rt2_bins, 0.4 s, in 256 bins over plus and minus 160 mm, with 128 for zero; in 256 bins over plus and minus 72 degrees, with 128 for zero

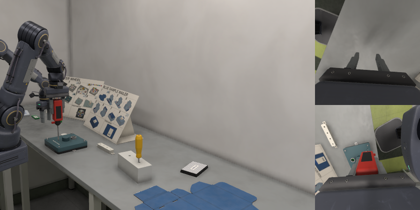R 354 -165 224, 0 0 -100, -92 39 0, 42. L 528 154 78, 0 0 -100, 96 27 0, 50. Base. Camera -678 -1422 651, 82 52 -24, 55 -84 4

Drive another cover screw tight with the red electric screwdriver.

0 143 186 135 128 128 128 189 128 128 128 128 128 128 138 128 128 128
